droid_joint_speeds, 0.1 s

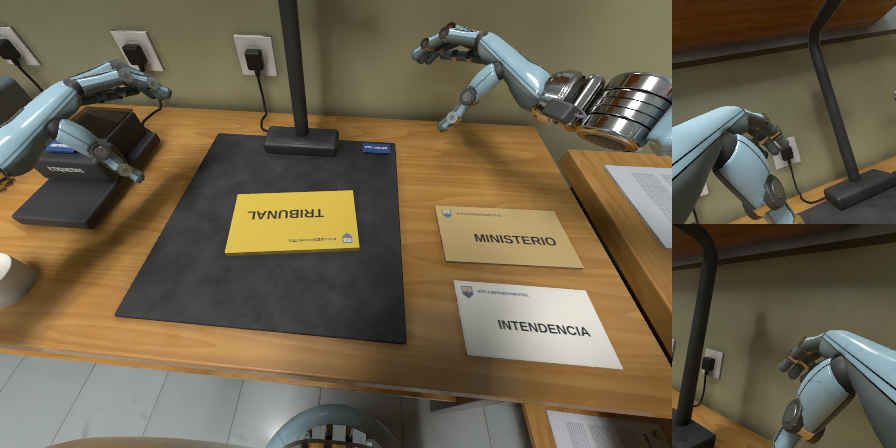R joints 71 83 -67 107 39 4 81, 633 -114 172, 15 66 -74, 83 33 46, 108, tips 16 24 126, 25 155 127, 7 155 128, -11 156 123, -28 156 103. L joints -51 90 41 118 -138 -17 -113, 492 324 157, 38 -52 -77, -84 15 -52, 108, tips 16 -23 127, 25 -155 128, 6 -155 127, -11 -156 123, -28 -154 104. Torso joints 280. Camera 159 7 407, 60 6 -80, 9 -100 0

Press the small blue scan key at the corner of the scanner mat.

done
